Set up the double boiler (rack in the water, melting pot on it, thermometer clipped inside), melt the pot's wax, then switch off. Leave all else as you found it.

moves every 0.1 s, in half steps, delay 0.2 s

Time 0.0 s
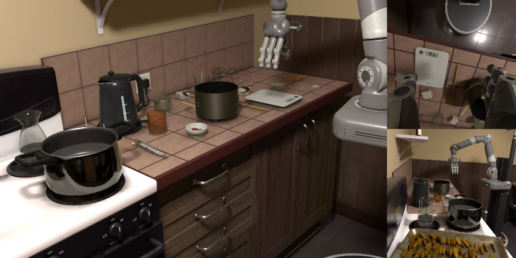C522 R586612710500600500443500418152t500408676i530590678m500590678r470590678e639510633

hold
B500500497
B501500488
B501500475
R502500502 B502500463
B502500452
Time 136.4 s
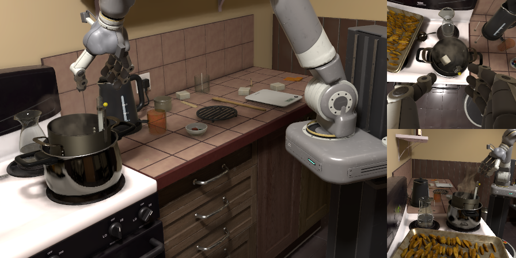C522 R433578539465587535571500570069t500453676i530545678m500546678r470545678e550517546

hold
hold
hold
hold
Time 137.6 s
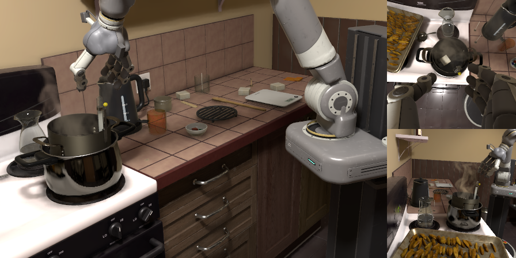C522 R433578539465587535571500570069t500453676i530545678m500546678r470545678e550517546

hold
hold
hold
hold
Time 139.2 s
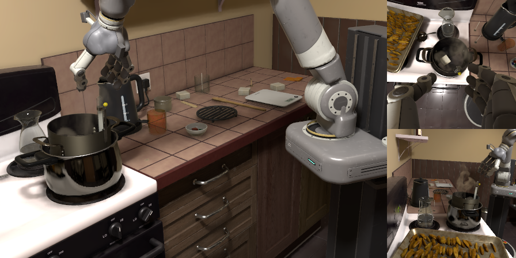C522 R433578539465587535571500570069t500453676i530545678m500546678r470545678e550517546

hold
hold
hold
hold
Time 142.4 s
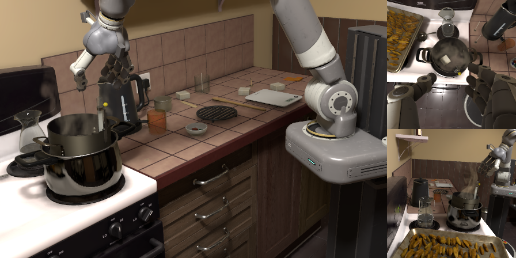C522 R433578539465587535571500570069t500453676i530545678m500546678r470545678e550517546

hold
hold
hold
hold
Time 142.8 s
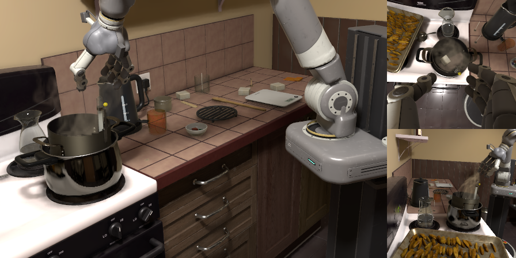C522 R433578539465587535571500570069t500453676i530545678m500546678r470545678e550517546

hold
hold
hold
hold
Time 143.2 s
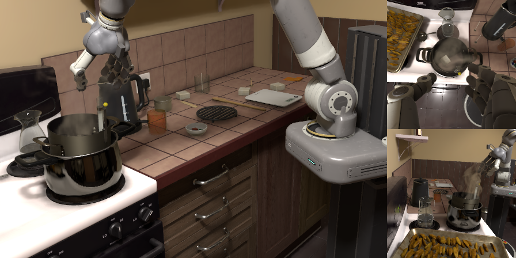C522 R433578539465587535571500570069t500453676i530545678m500546678r470545678e550517546

hold
hold
hold
hold
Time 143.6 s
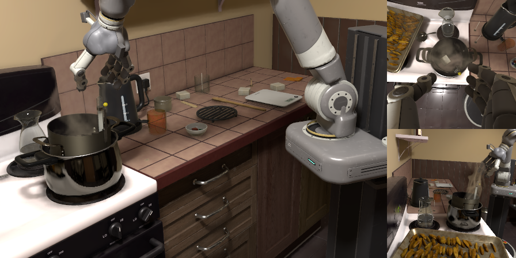C522 R433578539465587535571500570069t500453676i530545678m500546678r470545678e550517546

hold
hold
hold
hold
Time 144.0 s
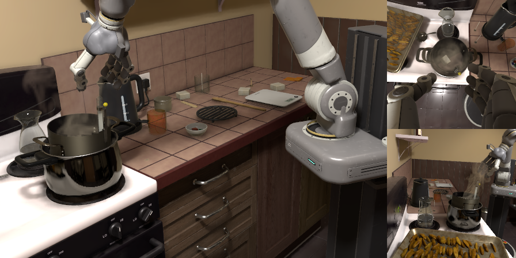C522 R433578539465587535571500570069t500453676i530545678m500546678r470545678e550517546

hold
hold
hold
hold
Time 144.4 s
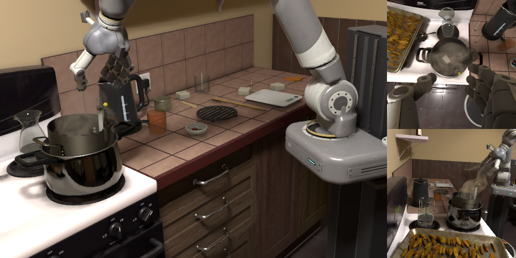C522 R433578539465587535571500570069t500453676i530545678m500546678r470545678e550517546

hold
hold
hold
hold
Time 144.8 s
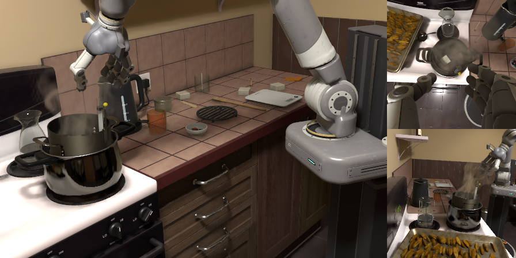C522 R433578539465587535571500570069t500453676i530545678m500546678r470545678e550517546

hold
hold
hold
hold
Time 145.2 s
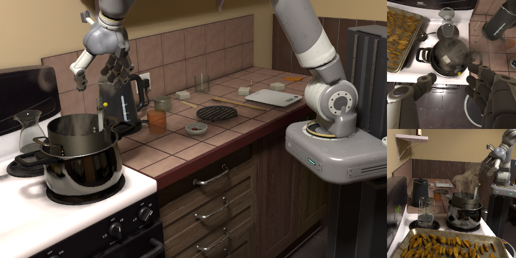C522 R433578539465587535571500570069t500453676i530545678m500546678r470545678e550517546

hold
hold
hold
hold
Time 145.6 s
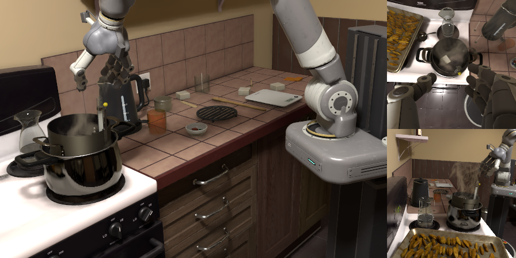C522 R433578539465587535571500570069t500453676i530545678m500546678r470545678e550517546

hold
hold
hold
hold
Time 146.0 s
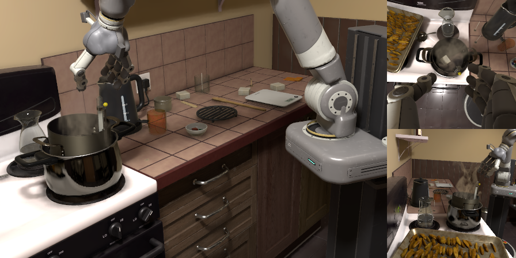C522 R433578539465587535571500570069t500453676i530545678m500546678r470545678e550517546

hold
hold
hold
hold
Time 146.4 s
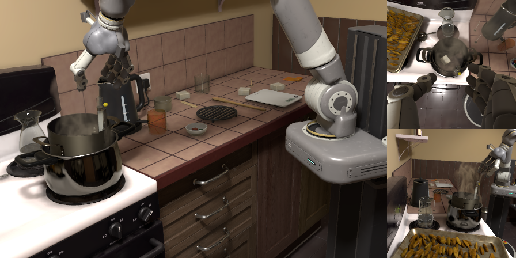C522 R433578539465587535571500570069t500453676i530545678m500546678r470545678e550517546

hold
hold
hold
hold
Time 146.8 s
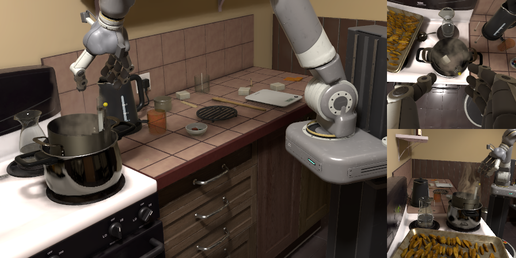C522 R433578539465587535571500570069t500453676i530545678m500546678r470545678e550517546

hold
hold
hold
hold
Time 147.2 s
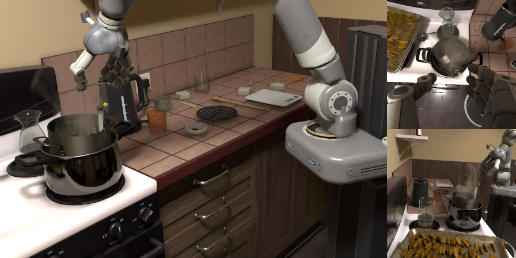C522 R433578539465587535571500570069t500453676i530545678m500546678r470545678e550517546

hold
hold
hold
hold
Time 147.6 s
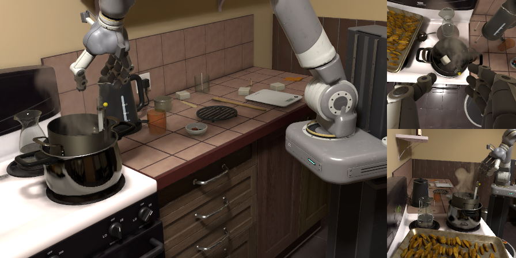C522 R433578539465587535571500570069t500453676i530545678m500546678r470545678e550517546

hold
hold
hold
hold
